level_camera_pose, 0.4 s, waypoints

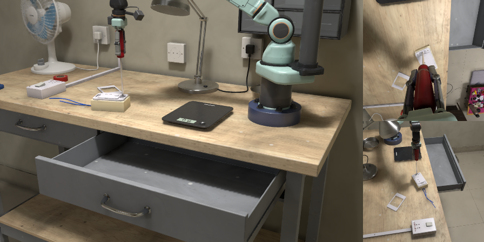R -204 254 1380, -2 100 0, -32 0 -95, 24. Camera 617, 0 35 94, 100 0 0
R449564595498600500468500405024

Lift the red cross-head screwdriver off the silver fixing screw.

R453558597486598510459504409000
